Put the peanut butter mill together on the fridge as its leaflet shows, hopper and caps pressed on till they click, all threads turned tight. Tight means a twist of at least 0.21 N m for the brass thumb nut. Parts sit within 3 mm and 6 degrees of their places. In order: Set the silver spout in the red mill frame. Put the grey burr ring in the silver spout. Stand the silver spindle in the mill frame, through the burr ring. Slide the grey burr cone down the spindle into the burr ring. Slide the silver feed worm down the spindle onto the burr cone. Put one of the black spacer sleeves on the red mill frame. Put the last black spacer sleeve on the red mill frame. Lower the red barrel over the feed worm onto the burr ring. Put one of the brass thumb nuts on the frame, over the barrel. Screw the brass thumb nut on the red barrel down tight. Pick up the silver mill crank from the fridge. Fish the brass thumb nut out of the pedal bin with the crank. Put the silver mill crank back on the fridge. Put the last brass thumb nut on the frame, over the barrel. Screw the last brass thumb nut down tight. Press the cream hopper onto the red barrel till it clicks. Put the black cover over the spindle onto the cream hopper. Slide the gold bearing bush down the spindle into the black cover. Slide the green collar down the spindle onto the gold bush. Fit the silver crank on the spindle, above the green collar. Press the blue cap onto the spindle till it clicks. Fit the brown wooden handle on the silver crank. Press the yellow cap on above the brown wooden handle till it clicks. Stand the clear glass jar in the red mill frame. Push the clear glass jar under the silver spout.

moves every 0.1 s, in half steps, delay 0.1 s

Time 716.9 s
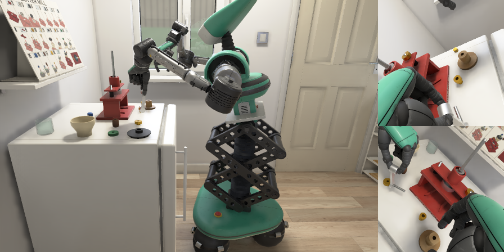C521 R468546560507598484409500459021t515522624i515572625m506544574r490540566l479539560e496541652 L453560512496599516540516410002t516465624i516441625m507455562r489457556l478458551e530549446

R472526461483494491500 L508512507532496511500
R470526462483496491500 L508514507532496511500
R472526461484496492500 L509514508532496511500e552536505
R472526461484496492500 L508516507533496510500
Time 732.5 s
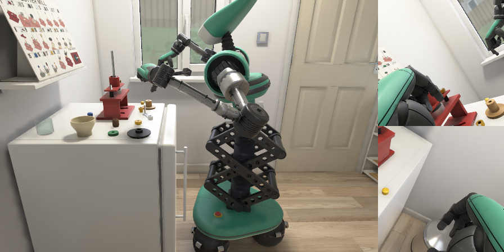C521 R467559619500599486400500502017t515524624i515570625m507543574r490541566l479539560e536539694 L461551505476571566538570439025t515481624i515425625m506457574r490460566l478461559e554570452

hold
B501499501
B504491505
B508477512
B513465518
L500496513497500500500 B514463520
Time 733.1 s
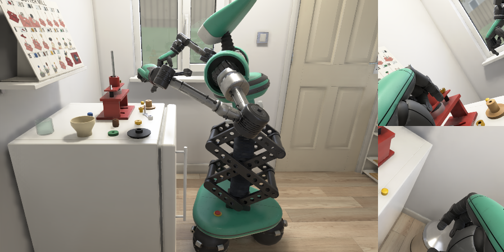C521 R465559621500599486400500500017t515524624i515570625m507543574r490541566l479539560e531539701 L462551507474571566539570440025t515481624i515425625m506457574r490460566l478461559e556570460

B511471516
hold
hold
hold
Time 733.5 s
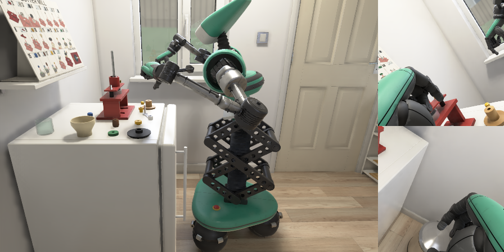C521 R461559630501599485400500497017t515524624i515570625m507543574r490541566l479539560e527539707 L462551516472572564541569440025t515481624i515425625m506457574r490460566l478461559e558570467

hold
hold
hold
hold
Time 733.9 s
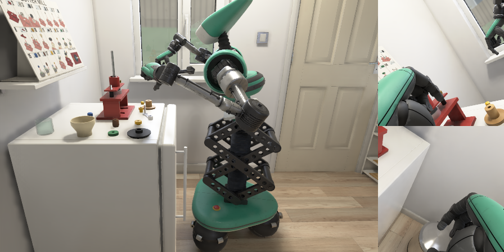C521 R462559629501599485400500497017t515524624i515570625m507543574r490541566l479539560e527539707 L462551515472572564541569441025t515481624i515425625m506457574r490460566l478461559e558570467

hold
hold
hold
hold
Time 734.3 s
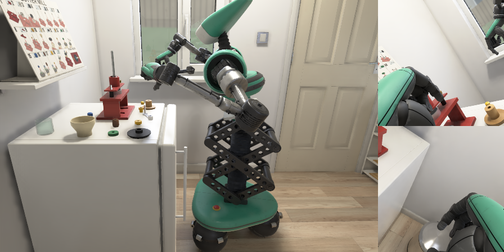C521 R462559629501599486400500497017t515524624i515570625m507543574r490541566l479539560e527539707 L463551514472571564541569441025t515481624i515425625m506457574r490460566l478461559e558570467

R500508500e490526497 L500508500e478546515
R497524500e473572491 L499524498e440616540
R496542501500500497500e458610485 L496538501499500498500e409658562
R496544501e454616480 L494540502e400648564
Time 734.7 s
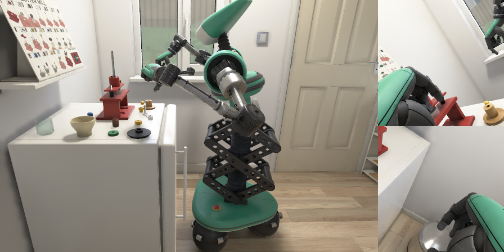C521 R462562629501599485400500497017t515524624i515570625m507543574r490541566l479539560e522551706 L463554514472571564541569441025t515481624i515425625m506457574r490460566l478461559e549589474

R500528500500500500500e458596480 L498526501500500500500e411612555
R506508501e468566479 L504508499e430570543
R507494499e483532485 Le459530525
L504494499
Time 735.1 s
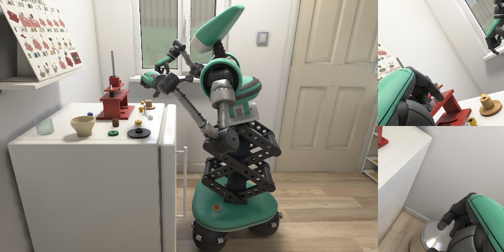C521 R461567629501599485400500497017t515524624i515570625m507543574r490541566l479539560e516565702 L462559515472571564542569441025t515481624i515425625m506457574r490460566l478461559e534605483

hold
R500502500500500500500
hold
Lt500501500i500499501m500500501
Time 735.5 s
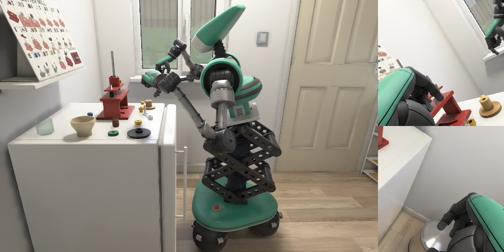C521 R462567629501599485400500497017t515524624i515570625m507543574r490541566l479539560e516565702 L462559515472572564542569441025t515481624i515425625m506457574r490460566l478461559e534605483

Lt500507501i501491502m500499512
Lt500518501i503481501m499487533
Lt500526499i506475499m499458547
Lt500524497i506481498m500445539
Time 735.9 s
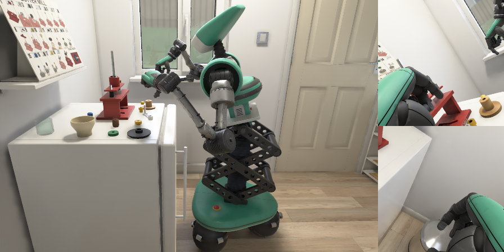C521 R462567629501599485400500497017t515524624i515570625m507543574r490541566l479539560e516565702 L462559515472571564541569441045t515492626i517412627m505453596r490460566l478461559e534605483

Li506487498m501450519
Lm501472503
Lt500503500m501488499
hold
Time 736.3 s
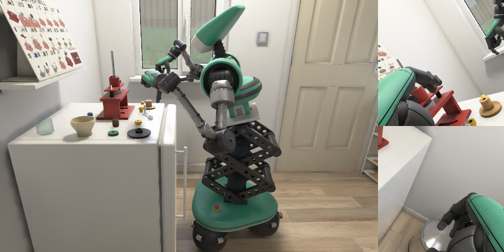C521 R462567629501599485400500497017t515524624i515570625m507543574r490541566l479539560e516565702 L462559515472571564541569441096t515511623i524395624m506396626r490460566l478461559e534605483

hold
hold
hold
L492512493489496496500t500493501i500505501m500502500
L484524487477494490500t500488501i500510501m500508500
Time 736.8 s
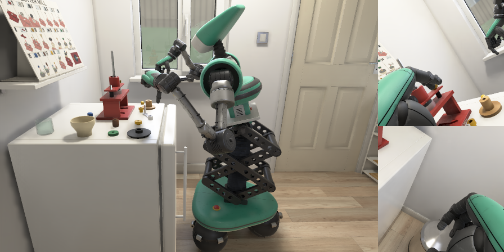C521 R462567629501599485400500497017t515524624i515570625m507543574r490541566l479539560e516565702 L462559514472572564542569441096t515512623i524395624m506394625r490460566l478461559e534604483

L476532483470490485500t500485501i500514501m500512500
L475536481466488483500t500487500i500512500m500512500
L472538481465488482500t500487500i500511500m500512500
L472540481464490480500t500486500i500511500m500512500
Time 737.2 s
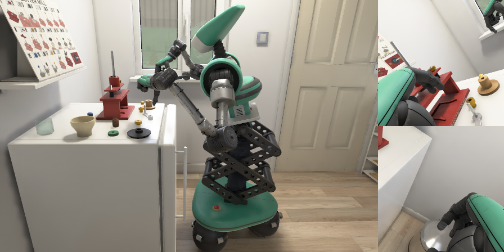C521 R462567629501599485400500497017t515524624i515570625m507543574r490541566l479539560e516565702 L458566510477586545552550431072t515496624i524410626m506406625r490460566l478461559e534597476

L471540480464488480500t500493500i500511500m500512500
L471540480464488480500t500494500i500504500m500511500
L471540480464488480500i500504500m500505500
L471540480467488481500t499500500i500501500m500500499
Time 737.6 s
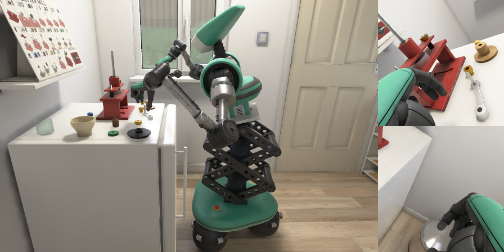C521 R462567629501599485400500497017t515524624i515570625m507543574r490541566l479539560e516565702 L452575505488597521563524426050t515485624i524420626m506421625r490460566l478461559e533588470

L475536481469488481500t500495500i500505500m500501500r500500499l500500499
L478530485475490484500t500501500i500501500m500501500r500499500l501500500
L487518490483494491500t501495500i500502500m500504500r500500499l500500499
Lt500501500i500499500m500501500r500500501l500500501
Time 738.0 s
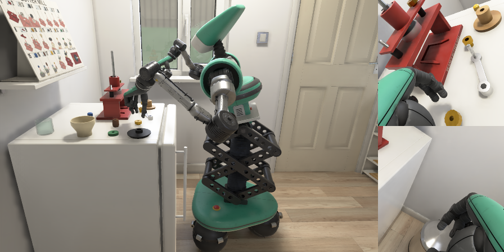C521 R462567629501599485400500497017t515524624i515570625m507543574r490541566l479539560e516565702 L448582501499600501570501428045t515483624i524423626m506422625r490460566l479461559e530579466

hold
hold
hold
hold
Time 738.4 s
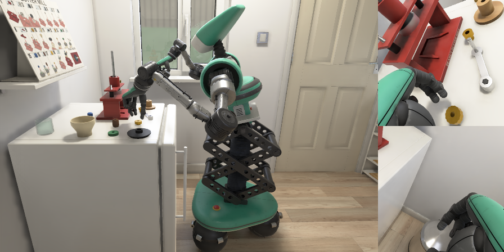C521 R462567629501599485400500497017t515524624i515570625m507543574r490541566l479539560e516565702 L448582501500600500570500429046t515483624i524423626m506423625r490460566l478461560e530579466

hold
L501498502
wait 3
L500514500502500499500t500498500i500501500
L500526500t500494499i500504499m500503499r500500499l501500499
L500536500t500499500i500501500m500501500r500500499l501500500
L500534500t500495500i500503500m500503500l501500499
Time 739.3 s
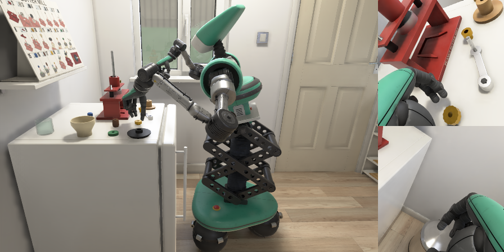C521 R462567629501599485400500497017t515524624i515570625m507543574r490541566l479539560e516565702 L448586501500600500570500429041t515480624i524425625m506424625r490460566l479461560e532582467

L500522500t500501501i500500501m500501501r500500501l500499500
L500508500t500501500l500499500
Li500499500l500500501
hold
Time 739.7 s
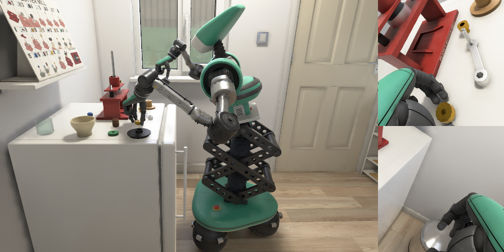C521 R462567629501599485400500497017t515524624i515570625m507543574r490541566l479539560e516565702 L448590501500600500570500429041t515481624i524425626m506425625r490460567l479461560e533583467

hold
Lt500495500i500506500m500505500
hold
Li500506500m500505500r500500499
Lt500496500i500506500m500505500
Lt500497500i500506500m500505500
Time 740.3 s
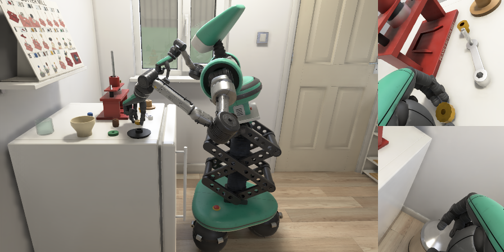C521 R462567629501599485400500497017t515524624i515570625m507543574r490541566l479539560e516565702 L448590501500600500570500429031t515476624i524431626m506430625r490460566l479461560e533583467

Lt500497500i500506500m500506500
Lt500496500i500507500m500506500
Lt500501500i500501499m500506499
Lt500495499i499503499m500502499l500500499
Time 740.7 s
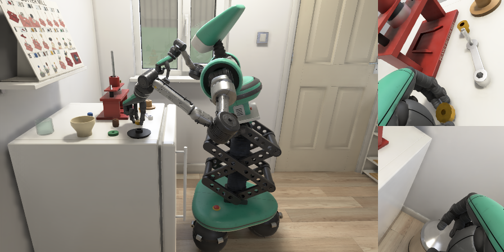C521 R462567629501599485400500497017t515524624i515570625m507543574r490541566l479539560e516565702 L448590501500600500570500429024t515475625i524437626m506436626r490460566l479461560e533583467

Lt501488497i499505498m500503498r500499498l500500497
Lt502480495i499508498m500505497r500500497l501500497
Li499509497m500507497r500500497
L500496500i498510497m499509496r500500497l501499497
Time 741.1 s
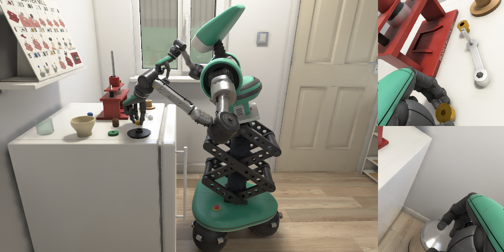C521 R462567629501599485400500497017t515524624i515570625m507543574r490541566l479539560e516565702 L448590501500600500570500429022t515473624i524437626m506436625r490460564l479461557e533583467

L500488500r500500497
L500482500r500500497
L500480500m500508497r500500497l500500498
L501484502
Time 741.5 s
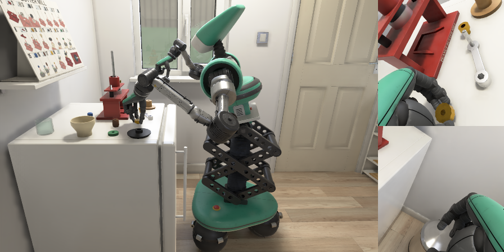C521 R462567629501599485400500497017t515524624i515570625m507543574r490541566l479539560e516565702 L448588501500600500570500429021t515473624i524438625m506437625r490460560l479460555e532582467

L501490502r500499497l500500498
hold
L500498500
Lr499499499l500499499
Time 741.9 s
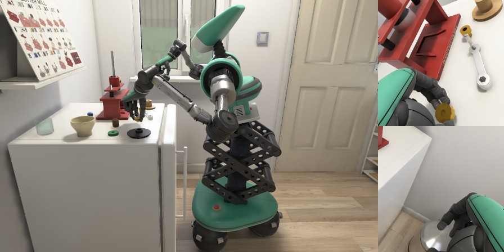C521 R462567629501599485400500497017t515524624i515570625m507543574r490541566l479539560e516565702 L448586501500600500570500429021t515473624i524437625m506437625r490459557l479460553e531581467

L498494501
L494476505
L485450510500498500500r500499499l500499499
L474422516500494500500
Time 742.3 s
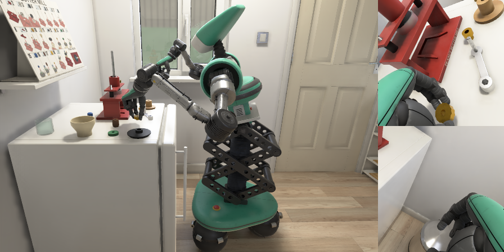C521 R462567629501599485400500497017t515524624i515570625m507543574r490541566l479539560e516565702 L446581502500600500570500429021t515473624i524437625m506437625r490458557l478459552e529578465

L466402522502494499500
L459394525502492499500
L451394529502492499500
R500500500 L439404533502492499500
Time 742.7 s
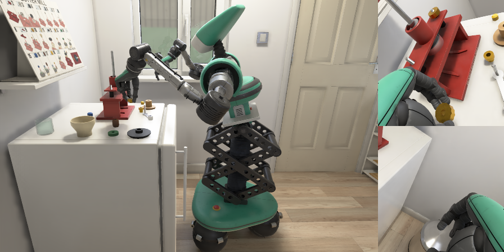C521 R462567629501599485400500497017t515524624i515570625m507543574r490541566l479539560e516565702 L438562507502600501574499432021t515473624i524438625m506437625r490458556l478458551e520555462

L429416539500492500500e465352520
L415442547500492500500
L407466553503494500500
L413488548503494500500
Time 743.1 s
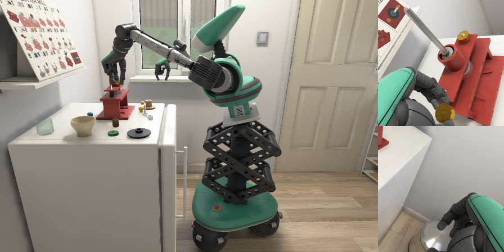C521 R462567629501599485400500497017t515524624i515570625m507543574r490541566l479539560e516565702 L422549516503600501577498436021t515473624i524438625m506437625r490458556l478458551e511527469

L431500539
L462504523
L486502508
L500500500501498502500
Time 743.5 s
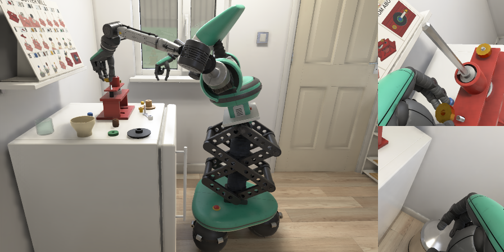C521 R462567629501599485400500497017t515524624i515570625m507543574r490541566l479539560e516565702 L413549522503600502578499437021t515473624i524438625m506437625r490458556l478458551e505520475

L502500499501498502500
hold
hold
L515508503498500501500
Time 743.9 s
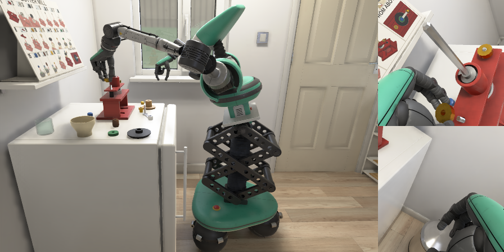C521 R462567629501599485400500497017t515524624i515570625m507543574r490541566l479539560e516565702 L413549522502600502578500438021t515473624i524438625m506437625r490458556l478458551e505521475

L527514504
L522514503
L507508499
L497508500t501482495r500499499
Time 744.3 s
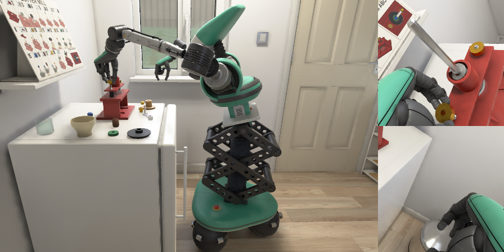C521 R462567629501599485400500497017t515524624i515570625m507543574r490541566l479539560e516565702 L416551522502600502578500438021t515473624i524438625m506437625r490458556l478458551e508523472

L496510501
L497510500
L500508500
L502514499
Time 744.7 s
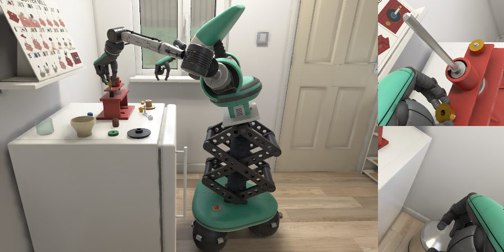C521 R462567629501599485400500497017t515524624i515570625m507543574r490541566l479539560e516565702 L415553522502600502578500438021t514473624i524438625m506437625r490457556l478458551e507524472

L502522499
hold
L500506500
hold
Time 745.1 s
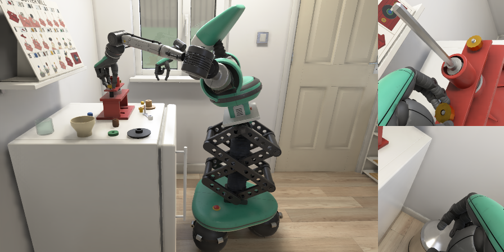C521 R462567629501599485400500497017t515524624i515570625m507543574r490541566l479539560e516565702 L416556522502600502578500438021t514473624i524438625m506437625r490457556l478458551e508525472

hold
Lt501487496i499507498m500506498
L500502500500502500500t500495499i500502499m500502499
Lt500501500i500499500m500499500
L500502500500500500500t500501500
Lt500502500i500498500m500498500
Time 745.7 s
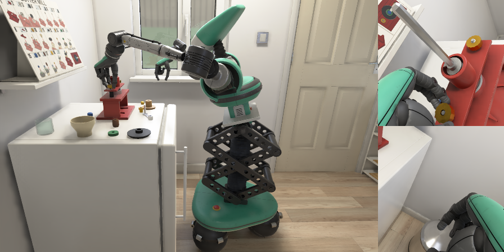C521 R462567629501599485400500497017t515524624i515570625m507543574r490541566l479539560e516565702 L416556522502600502578500437024t514475624i524436626m506435625r490457556l478458551e508525471

Lt500502500i500497500m500497500
Lt500505500i500492500m500493500r500501501l500501501
L502498499500498500500t500509500i500488500m500490500r500501502l500500503
L502498499500486500500t501507500r500501505l501502505
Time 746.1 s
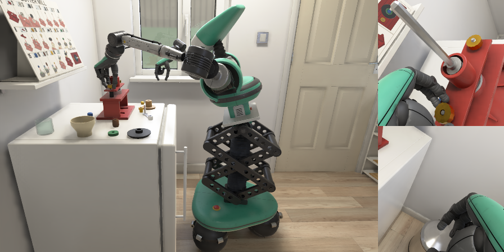C521 R462567629501599485400500497017t515524624i515570625m507543574r490541566l479539560e516565702 L416556522502600501578500438036t514480624i524429626m506429625r490458557l478459552e508525471

L500498500498474501500t501503500i500495500m500495500r500501504l500501503
L500498500498466501500r500502506l501502505
L500498500498464501500r500501505
L500500500500464500500r500501505l501501504
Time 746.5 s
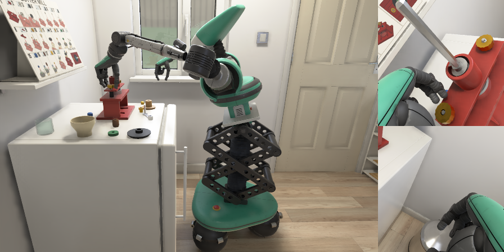C521 R462567629501599485400500497017t515524624i515570625m507543574r490541566l479539560e516565702 L416556522501600501590500456044t515483624i524424626m506424625r490460563l479461558e510524471

L501498502498464501500r500500502
L503498500498462501500r500500502
L502498499498462501500r500500501
L500500500498462501500
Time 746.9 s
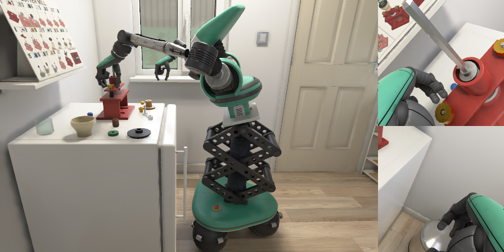C521 R462567629501599485400500497017t515524624i515570625m507543574r490541566l479539560e516565702 L416556522500600501598500480044t515483624i524424626m506424625r490460566l479461560e511521472

L500500500497464500500
L500498500497464500500
L500498500500462500500e494478515
L501500502500464500500
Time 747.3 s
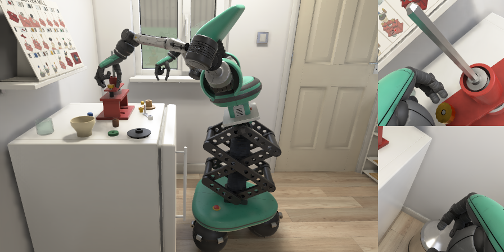C521 R462567629501599485400500497017t515524624i515570625m507543574r490541566l479539560e516565702 L416556522500600500600500506044t515483624i524424626m506424625r490460566l479461560e511516475

L499500498498468501500
L489498493497480500500
L481498489
L479500483
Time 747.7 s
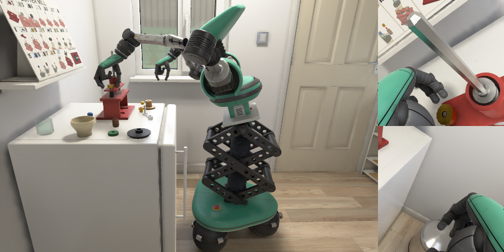C521 R462567629501599485400500497017t515524624i515570625m507543574r490541566l479539560e516565702 L414556521500600499598500521045t515484624i524424626m506424625r490460566l479461560e509512478

L482502481
L480500478t499496500
L475500481t499493500
L471502490t499490500
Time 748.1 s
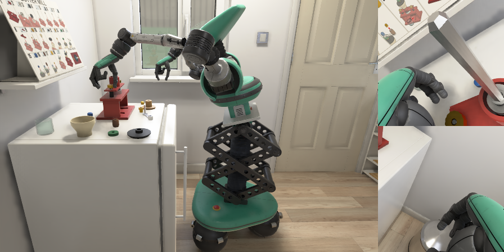C521 R462567629501599485400500497017t515524624i515570625m507543574r490541566l479539560e516565702 L410556517500600499598500521051t512490624i524424626m506424625r490460566l479461560e507513478

L470500501t502488500
L473500514501500502500t504488499
L480498523t507490499
L491500530t508494500
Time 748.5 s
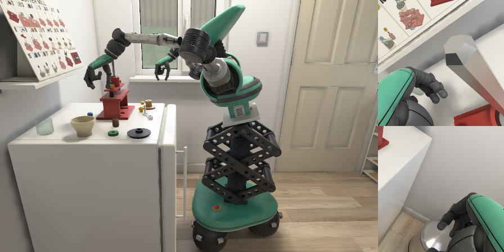C521 R462567628501599486400500497017t515524624i515570625m507543574r490541566l479539560e516565702 L405556518500600499598500521038t510477623i524424626m506424625r490460566l479461560e504511481

L502500532t508499501
L514500527t507503501
L522500521t505507501
L527500512t503510501
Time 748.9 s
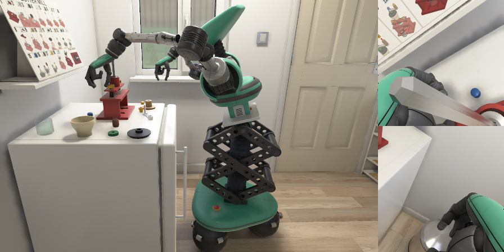C521 R462567629501599485400500497017t515524624i515570625m507543574r490541566l479539560e516565702 L406556523500600499598500521034t519472623i524424626m506424625r490460566l479461560e504510483

L531500501t500511501
L528500488t497512501
L521502478t494511501
L510502471t492509500
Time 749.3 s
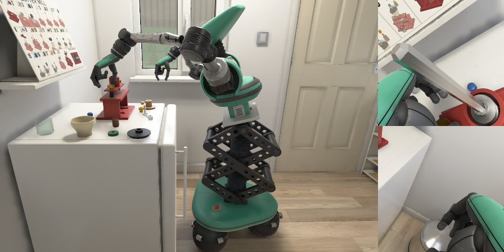C521 R462567629501599485400500497017t515524624i515570625m507543574r490541566l479539560e516565702 L411556523500600499598501521045t523484624i524424626m506424625r490460566l479461560e507511480

L501500469t490504500
L489500470t490499500
L480500478t492494500
L473500488t495491500
